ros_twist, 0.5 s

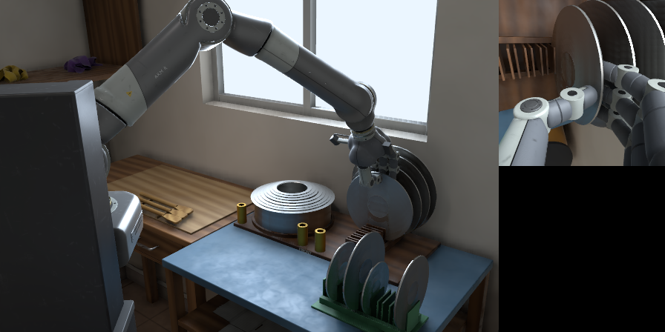R 404 -682 210, 37 -31 -88, 66 -57 48, 0, tips 0 7 165, 30 27 177, 0 26 177, -30 26 176. Base. Camera -867 -350 721, 94 1 -34, -1 -100 -4

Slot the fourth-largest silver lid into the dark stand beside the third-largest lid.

twist: {linear: {x: -0.013, y: 0.012, z: -0.011}, angular: {x: -0.06, y: -0.07, z: 0.00}}
gripper: {position: 0.000}
thumb: {thumb_x: 0.000, thumb_y: 0.000, thumb_z: 0.000}
index: {index_x: 0.000, index_y: 0.000, index_z: 0.000}
middle: {middle_x: 0.000, middle_y: 0.000, middle_z: 0.000}
ring: {ring_x: 0.000, ring_y: 0.000, ring_z: 0.000}
cmd_vel: {linear: {x: 0.000, y: 0.000}, angular: {z: 0.000}}
